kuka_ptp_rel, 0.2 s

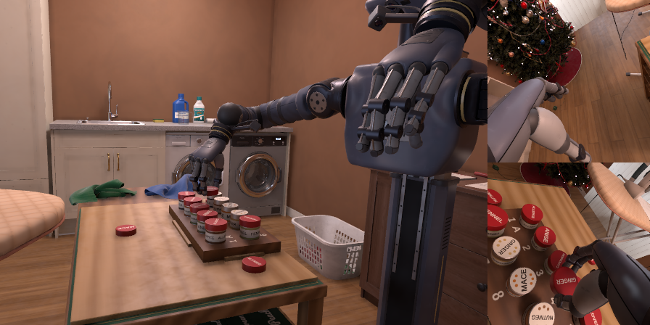R joints -17 76 11 131 61 -59 26, 423 -331 114, 0 1 -100, 97 26 0, 41, tips 16 18 124, 24 74 125, 6 74 125, -10 41 57, -22 41 51. L joints 87 53 -62 112 66 -93 53, 545 225 302, 0 0 -100, -100 0 0, 96, tips 15 12 123, 21 -106 124, 4 -106 125, -13 -107 122, -28 -104 102. Torso joints 631. Base. Camera 956 428 334, -64 -75 -16, -76 65 4

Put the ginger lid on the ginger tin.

R: PTP_REL {A1 14.13, A2 -4.87, A3 -14.49, A4 3.96, A5 -6.04, A6 -6.07, A7 4.32}
R: GRIP(26.3)
R: SET_ring({ring_x 0.2, ring_y 1.2, ring_z -0.8})
L: PTP_REL {A1 0.04, A2 -0.06, A3 -0.01, A4 -0.03, A5 0.00, A6 -0.04, A7 0.01}
